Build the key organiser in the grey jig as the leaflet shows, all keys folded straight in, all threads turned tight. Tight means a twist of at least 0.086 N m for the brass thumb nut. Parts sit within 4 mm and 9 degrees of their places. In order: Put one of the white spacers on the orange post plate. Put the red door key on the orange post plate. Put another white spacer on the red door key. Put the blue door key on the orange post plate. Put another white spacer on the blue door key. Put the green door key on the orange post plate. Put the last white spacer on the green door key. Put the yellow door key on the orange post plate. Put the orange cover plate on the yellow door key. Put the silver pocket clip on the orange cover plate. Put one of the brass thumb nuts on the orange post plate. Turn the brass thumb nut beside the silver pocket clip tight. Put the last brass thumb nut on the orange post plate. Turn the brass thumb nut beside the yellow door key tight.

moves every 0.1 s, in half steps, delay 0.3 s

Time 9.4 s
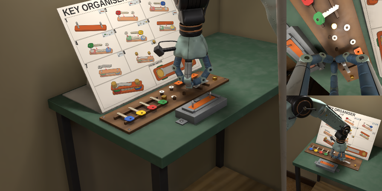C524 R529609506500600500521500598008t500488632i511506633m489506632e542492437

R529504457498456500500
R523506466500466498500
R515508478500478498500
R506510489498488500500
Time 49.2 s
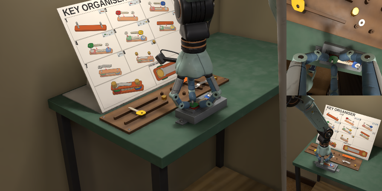C524 R527613480500600500586500551029t500477632i519511633m480511633e539482427

R492468521500492500500
R482474541500482500500t500505500i496498500m505498500
R471486566500468500500t500501499i498498498m502499498
R461498582500462500500t500501500i499499500m501499500
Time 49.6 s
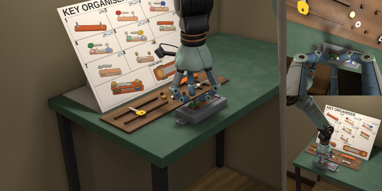C524 R527608481500600500585500553024t500480632i517510633m482510633e540480425

R460506586500460500500t500500499i497498499m502498499
R467518571500466500500t500501499i496498498m503498498
R478532549500478500500t500501500i499499500m501499500
R488536528502488500500t500500501i502501501m499501501
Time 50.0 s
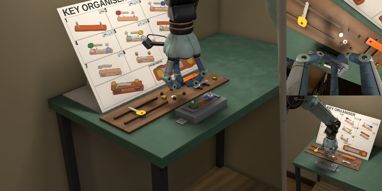C524 R520606496500600500570500571018t500483632i514508632m485509632e538486430

R496530511502494500500
R500516502
R500506500
hold
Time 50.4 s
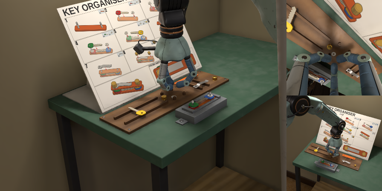C524 R516612505500600499559500581015t500484632i513507632m487508632e535497438

hold
R500508498
R500518498
R500522498
R500520500
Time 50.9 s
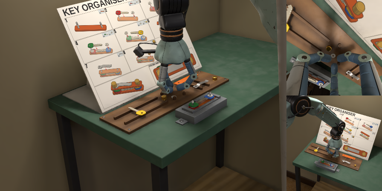C524 R516614505500600500558500581017t500484632i514508632m486508632e535498439

R500516500
R500512500
hold
hold
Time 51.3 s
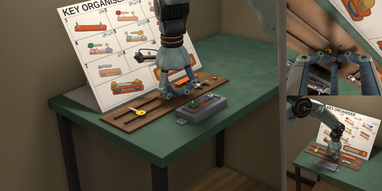C524 R516618505500600500558500581017t500484632i514508632m486508632e534500440

Rt500499501
Rt500504501i496498500m504498500
hold
Rt500505500i496498500m504497500
Rt500505500i496498500m504497500
Rt500504500i496498500m504497500
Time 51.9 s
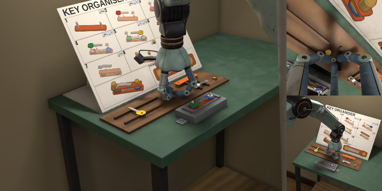C524 R516618505500600500559501581013t500485632i513507633m487508632e534501440

Rt500501499i498499498m502499498
Rt500502497i496498496m504498496
hold
Ri496498497
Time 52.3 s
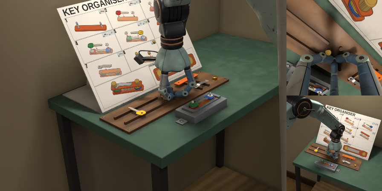C524 R516619505500600500559500581008t500489634i511506634m490506634e534501440

Rm504498498
hold
R500500500
R500488500
R503472496500498500500
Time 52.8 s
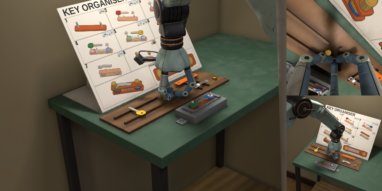C524 R516619505500600500559500581008t500488632i511506632m490506632e534501440

R506452489500492500500
R509442477500484500500
R517450454500470500500t500502499
R525470434500458500500
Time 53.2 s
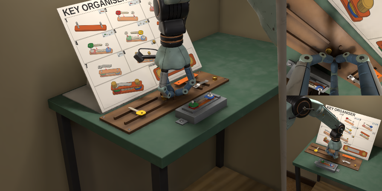C524 R516615504500600500557500582008t500488632i511506632m490506633e535497438

R531488425500450498500
R532498423498448498500
R526502432498456500500
R521506447498466500500
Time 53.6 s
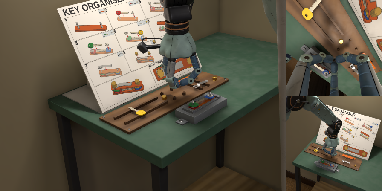C524 R520606493500600501535500594008t500488632i511506632m490506633e538484429

R513510466498478500500
R505510485498490500500i497498499m503499498
R501506496500496500500
hold
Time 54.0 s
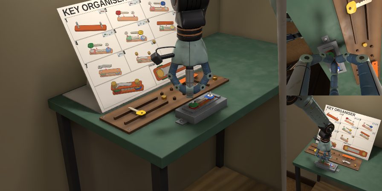C524 R526607481500600500507500600008t500488632i511506632m490506633e540479424

Ri497499498m502498498
Rt500501499
hold
R502504500
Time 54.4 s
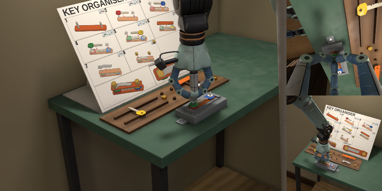C524 R526608479500600500502500600008t500488632i511506633m490506633e540479424

R502508500
R502510498
R500510500
R500510500
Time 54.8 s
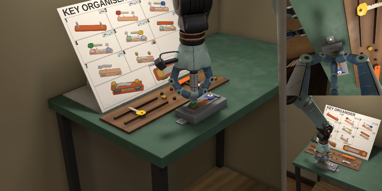C524 R526608479500600500502500600008t500488632i511506633m490506632e540479424

R500512500
R500512500
R500510500
hold
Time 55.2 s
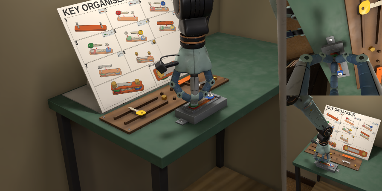C524 R527610479500600500503500600008t500488632i510506633m490506632e539480425

hold
hold
Ri499499499m501500499
Rt500500501i499500500m501500500
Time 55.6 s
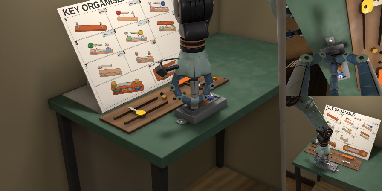C524 R527612479500600500503500600008t500488632i510506633m490506632e539481426

Rt500498500i502501500m498501500
Rt500496500i503502500m497502500
hold
Rm498501500
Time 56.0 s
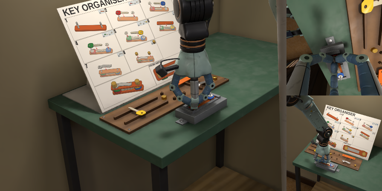C524 R527612479500600500503500600008t500488633i511506633m489506632e539481426

hold
hold
R500492500
R500478500
R488470500500492500500t500492500i507504500m493504500
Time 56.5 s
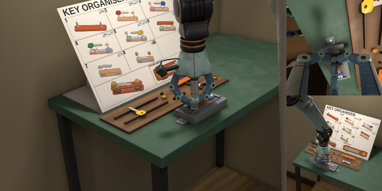C524 R527612479500600500503500600015t500484632i513508633m487508632e539481426

R465472499500476500500
R439480500500458498500
R414488501500442498500
R400498500500434500500
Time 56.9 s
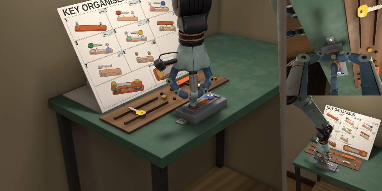C524 R525608479500600500498500600022t500480632i516509633m484509632e539479424

R398502500500432500500
R412510501500440500500
R431522500500452500500
R457528500500470502500
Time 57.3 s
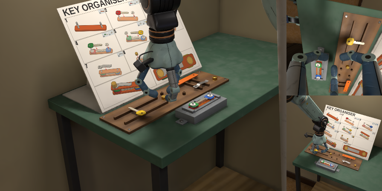C524 R504606479501600500450500587031t500476632i520512633m480511632e530482422

R480524500500486502500
R494516501
hold
hold
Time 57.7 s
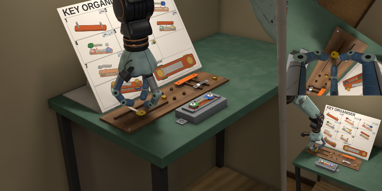C524 R493610479500600500431500572031t500476632i520512633m480511632e524486424

hold
R504508503
R505516505
R503522505
R502522502
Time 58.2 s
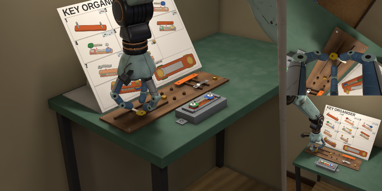C524 R493612479500600500430500572031t500476632i520512633m480511632e523488425

R500518500
R500510500t500506500i495497500m504498500
R500506500
Rt500505500i495497500m504498500
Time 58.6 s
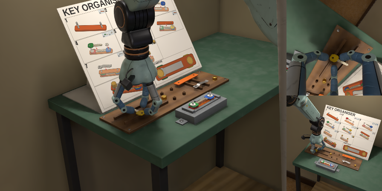C524 R494616480500600500430500572031t500476632i520512633m480511632e523491427

Rt500504500i495497499m504498500
Rt500499500i498499499m501499500
Rt500501498i496498497m504498497
R500498500
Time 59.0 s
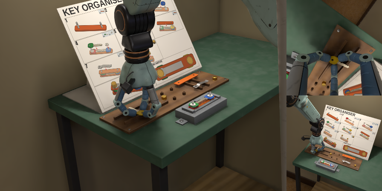C524 R494617480500600500430500572022t500482633i516509633m483510633e522491427

R500486500i497499498
R504470501500498500500i499499499m502499499
R516456503500486500500t500501500m501499500
R531452506500470500500
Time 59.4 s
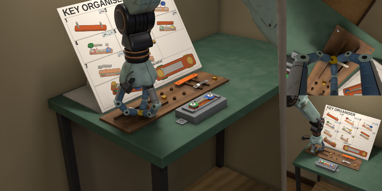C524 R494617480500600500430500572020t500481632i515508632m484509632e523490427

R547464511500452500500m501499499
R558480514500440498500i498499500m502498499
R566492517500434498500t500502499
R568498518500432498500t500503499i497498499m503498498
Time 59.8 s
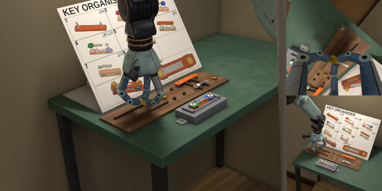C524 R497609480500600500423500563020t500481632i515508632m484509632e526486424

R568500516500432498500
R568500516500432498500m503497498
R568500518500430498500
R568500518500432498500
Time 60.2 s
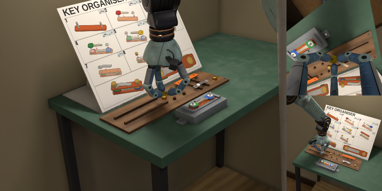C524 R512606484500600500401500515020t500482632i515508633m484509632e535482425

R564500515500434498500
R560502514500438498500
R553504513500446498500
R541506510500458498500
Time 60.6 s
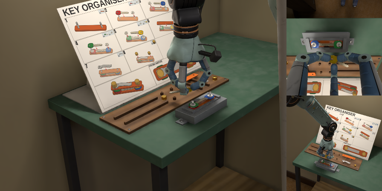C524 R527606488500600500407500465020t500481633i515508633m484509632e541482427

R527508507500472498500
R514510503500486500500
R506506501500494500500i498498499m502498499
Rt500502498i499498499
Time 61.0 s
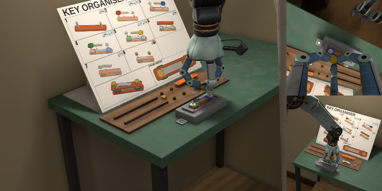C524 R537607490500600500426500433020t500481633i515508633m484509632e545483429

hold
hold
R500502500500502500500i498499499
R498506498500506500500
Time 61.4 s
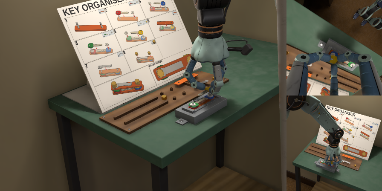C524 R538608491500600500429500430020t500482633i515508633m484509632e546483430

R498508498500506500500
R500510500
R500510500
R500510500
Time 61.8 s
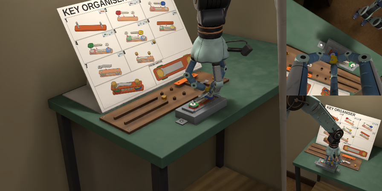C524 R538609490500600500427500431020t500482632i515508633m484508632e545483430

R500510500
R500510500
R500508500
hold
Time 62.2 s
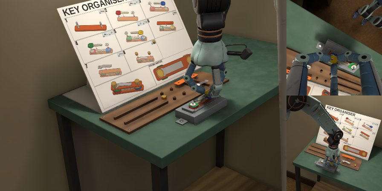C524 R538611490500600500426500432020t500482632i515508633m484508632e545485431

hold
hold
hold
hold
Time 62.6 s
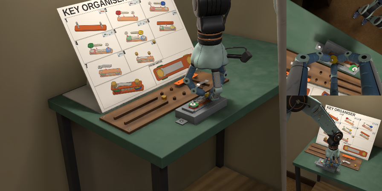C524 R538612490500600500426500432020t500482632i515508633m484508632e545485432

hold
hold
hold
hold
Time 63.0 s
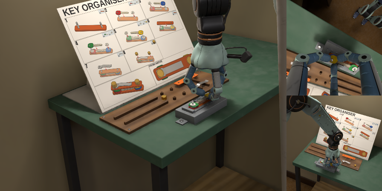C524 R538612490500600500426500432020t500482632i515508633m484508632e545485432

hold
Rt500501499i499499499m501499499
Rt500499500i499500500m501500500
Rt500498500i502501500m498501500
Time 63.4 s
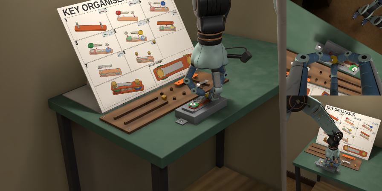C524 R538612490500600500426500432020t500482632i515508633m484508632e545485432

Rt500496500i504502500m496502500
Rt500497500i505503500
Rm498502500
hold
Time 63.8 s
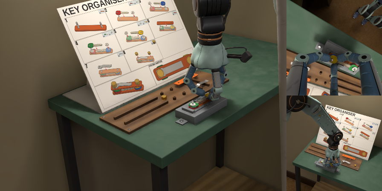C524 R538612490500600500426500432020t500481632i515508633m484508632e545485432

Rt500500501i500501500
R500494500
R500480500
R498470508500508500500t500495500i504502500m496503500
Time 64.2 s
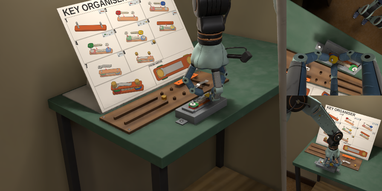C524 R538612490500600500426500432029t500478632i520511633m481511632e545485432

R494470519500520500500
R489480533500536500500
R484488548500552500500
R482494560500562500500m499500500
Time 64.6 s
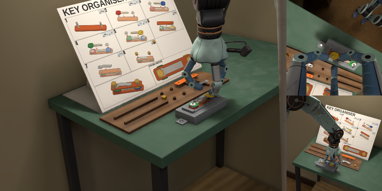C524 R538607492500600500422500437035t500474633i522513633m478513632e545483430

R481498564500566502500
R479500563500568502500
R479500563502568500500
R479500563502568500500
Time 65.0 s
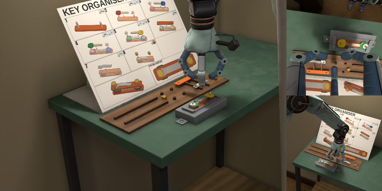C524 R534605504500600500403500476038t500473633i523513633m477514633e544490436

R481500564502568500500
R482502562500566502500
R482506560502562502500
R484512552502554500500
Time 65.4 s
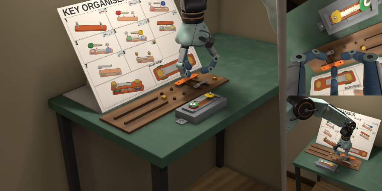C524 R530605516500600500402500521038t500473633i523513633m477514633e543498441

R485520542502546500500
R491526527502530500500
R497524514500514500500
R499514504
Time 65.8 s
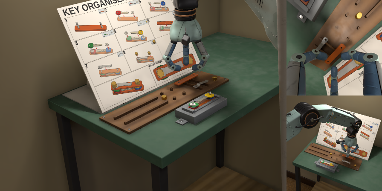C524 R526607528500600500421501561038t500473633i523513633m477514633e542511448

R500506500
hold
hold
hold
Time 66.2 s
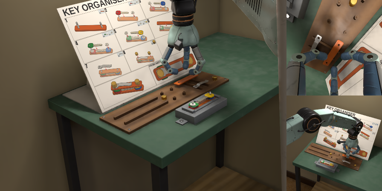C524 R526611531501600500427501569038t500473633i523513633m477514633e541519451

R502508502500502500500
R504516503
R502522500500502500500
R500522500
R500518500
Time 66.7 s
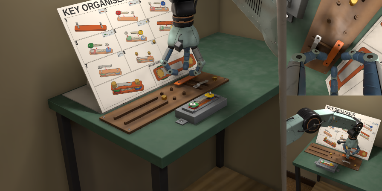C524 R526613531501600500428501569038t500473633i523513633m477514633e541520451

R500512500
hold
hold
Rt500506500i495497500m504498500
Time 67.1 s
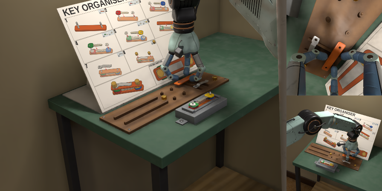C524 R526617531500600500428501570038t500473633i523513633m477514633e541522452

hold
Ri495497500m501500500
Rt500503500i499500499m500500499
hold
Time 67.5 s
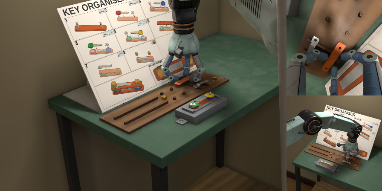C524 R526617531500600500428500570033t500477633i522512634m477513633e541522452

Rt500503500
Rt500503500
Rt500501500
Rt500500499i496497498m503498499
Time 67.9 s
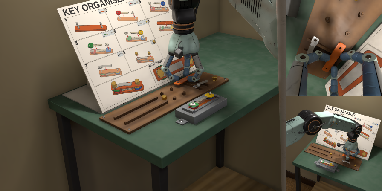C524 R526617531500600500428501570032t500480633i522512633m477513633e541522452

Rt500500498i495497497m504497498
hold
Rt500501499
Rm501499500
hold
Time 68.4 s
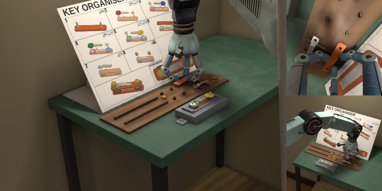C524 R526617531500600500428501569030t500480632i521512633m479512632e541522452

Ri496497498
R502498500
R502484500
R503468496
R504454482m501499499
R504450462
R507464434
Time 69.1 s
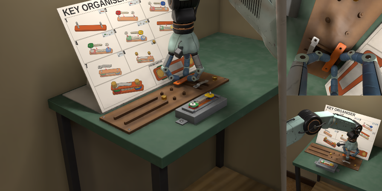C524 R526616531501600500428501570028t500480632i520512632m480512632e541521452

R512482411500502500500
R514494399
R513498396t500502499i498498499m501499499
R512500398m502499499
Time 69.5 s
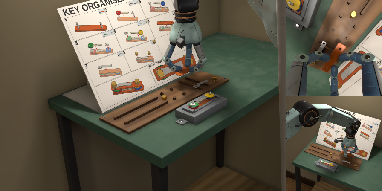C524 R527607520500600500428500570027t500480632i518511632m480512631e541501443

R513500405
R512502421498502500500t500503499i498498499
R508506438
R504510460
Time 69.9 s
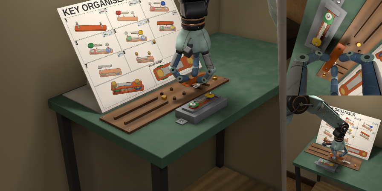C524 R530606498500600501429499570026t500480632i518511632m481512631e542485431

R502510480t500502499i499499500m500499501
R502508492
R500502498m500499500
Rt500503499i499498499
